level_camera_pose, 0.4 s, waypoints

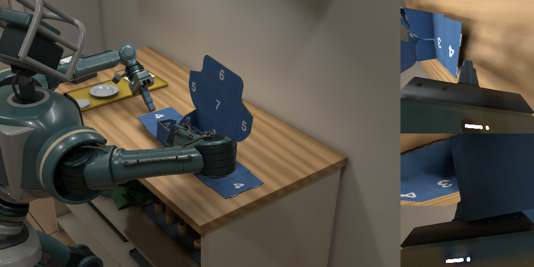R 65 921 1480, 60 60 53, -60 -10 79, 2. L -172 929 1809, 42 72 -55, -36 69 63, 0. Base. Camera 964, 0 50 87, 100 0 0
R516730620560560553440490579002 L457732702542572445464569563000 B500500500

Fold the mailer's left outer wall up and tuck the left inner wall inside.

R516734620558563553439490579000 L458736702542572445464569563000
